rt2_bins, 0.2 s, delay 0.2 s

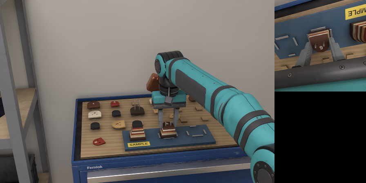R 476 296 70, -1 0 -100, -39 92 0, 41. Base. Camera -551 118 705, 86 24 -44, 27 -96 -1

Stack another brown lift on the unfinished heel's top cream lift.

0 128 128 128 128 128 128 135 128 128 128
